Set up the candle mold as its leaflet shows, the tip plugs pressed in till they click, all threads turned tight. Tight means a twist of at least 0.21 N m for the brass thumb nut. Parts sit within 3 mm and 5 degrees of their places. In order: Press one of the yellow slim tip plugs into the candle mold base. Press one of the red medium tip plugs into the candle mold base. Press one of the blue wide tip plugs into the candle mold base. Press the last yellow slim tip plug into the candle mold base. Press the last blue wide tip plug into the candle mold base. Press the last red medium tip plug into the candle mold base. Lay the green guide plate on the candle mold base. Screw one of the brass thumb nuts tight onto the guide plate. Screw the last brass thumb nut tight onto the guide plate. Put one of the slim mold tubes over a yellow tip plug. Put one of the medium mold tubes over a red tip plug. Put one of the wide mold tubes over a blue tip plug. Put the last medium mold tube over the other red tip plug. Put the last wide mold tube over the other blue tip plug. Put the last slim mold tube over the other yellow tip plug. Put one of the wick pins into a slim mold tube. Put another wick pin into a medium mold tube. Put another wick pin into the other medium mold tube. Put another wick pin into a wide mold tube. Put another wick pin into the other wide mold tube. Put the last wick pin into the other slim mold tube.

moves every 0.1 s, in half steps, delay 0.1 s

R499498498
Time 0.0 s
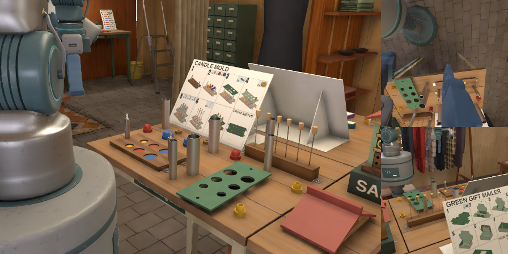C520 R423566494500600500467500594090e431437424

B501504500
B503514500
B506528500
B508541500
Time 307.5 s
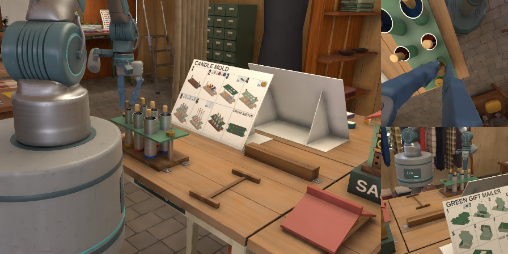C520 R445594557500600497400499493014e438454501

hold
hold
R498498496500500500512
hold
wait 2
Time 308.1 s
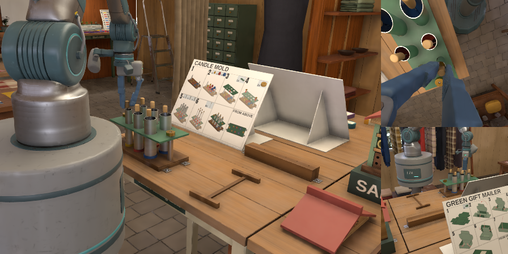C520 R445594557500600497400499493026e438455501

hold
R497496497
R494494496
R494486496503500501500
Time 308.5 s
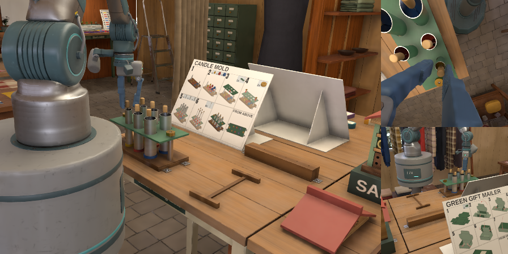C520 R445594557500600497400499493026e438454501

R497474499506500500500
R499454498
R499434498
R509418496500506500500
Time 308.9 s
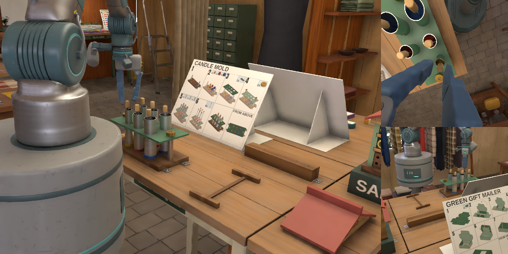C520 R444585557500600500400500493026e437449494

R524408494500512500500
R540410492500520500500
R555418492499528498500
R568434491499532498500
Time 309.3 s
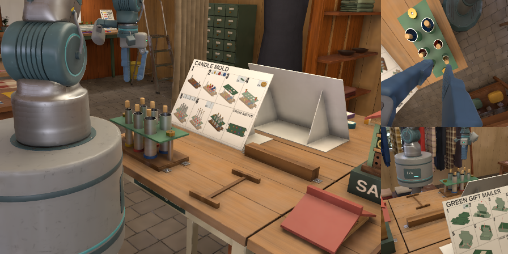C520 R453566556500600501400500508026e439442483

R572446490500534500500
R569458489498534501500
R564470488497534499500
R554486490499528498500
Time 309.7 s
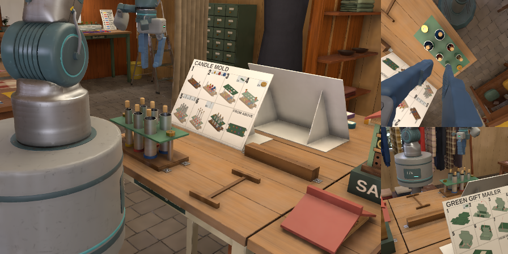C520 R468557555499600500406499533026e444441479

R544502492501522497500
R528514495499514498500
R514520496499508498500
R503516497
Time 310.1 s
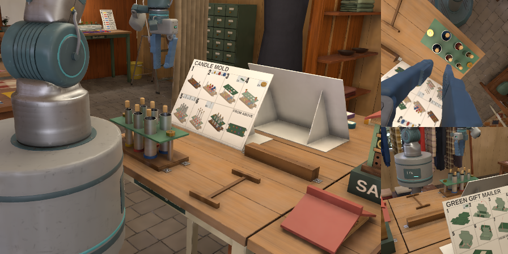C520 R475560554500600500410500544026e447442480

hold
hold
hold
hold
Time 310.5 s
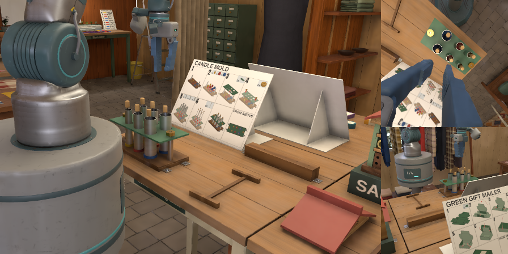C520 R475561554500600500410500544026e447442481

hold
hold
hold
hold
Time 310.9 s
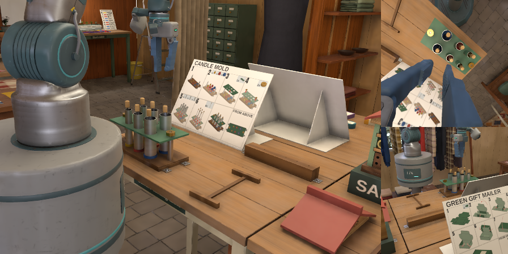C520 R475561554500600500410500544026e447442481

hold
hold
hold
hold
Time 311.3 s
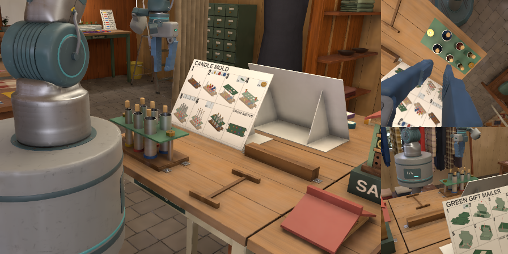C520 R475561554500600500410500544026e447442481

done
